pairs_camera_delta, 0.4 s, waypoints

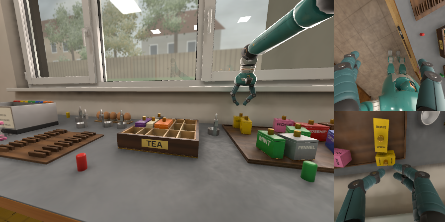R 380 -45 636, 2 94 35, -95 -9 30, 17, tips 0 -18 145, 12 16 147, -12 16 147. L -378 -219 36, 0 99 16, 69 -12 71, 126, tips 0 75 145, 12 -74 147, -12 -74 147. Base. Head -46 9. Camera 205, 0 -99 -16

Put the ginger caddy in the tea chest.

R: position x=+11 y=+11 z=+2 rotation rx=+0.0 ry=+1.5 rz=+0.2 grip=+1 thumb thumb_x=+0 thumb_y=+0 thumb_z=+0 index index_x=+0 index_y=+1 index_z=+1 middle middle_x=+0 middle_y=+0 middle_z=+0 | L: position x=+0 y=+0 z=+0
